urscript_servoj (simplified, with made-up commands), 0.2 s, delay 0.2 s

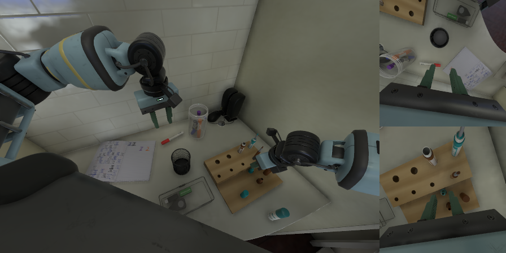R joints 119 42 -114 112 -107 57 -139, 491 -162 85, 21 14 -97, 57 -82 0, 30. L joints 122 48 -85 117 -81 97 117, 436 208 264, -1 0 -100, -74 67 1, 36. Torso joints 417. Base. Head 19 48. Camera 183 25 572, 63 22 -74, 32 -95 0
right: servoj([2.0716, 0.7246, -1.9927, 1.9576, -1.8631, 0.9994, -2.4200])
right: rq_move(187)
left: servoj([2.1379, 0.8461, -1.4836, 2.0424, -1.4143, 1.6966, 2.0432])
left: rq_move(171)
set_torso([0.417])
set_base([0.000, 0.000, 0.0000])
set_head([0.3298, 0.8385])

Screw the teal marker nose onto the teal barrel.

right: servoj([2.0336, 0.7159, -2.0071, 1.9339, -1.8936, 0.9671, -2.4436])
left: servoj([2.1527, 0.8465, -1.5056, 2.0395, -1.4075, 1.6820, 2.8126])
set_head([0.3273, 0.8367])
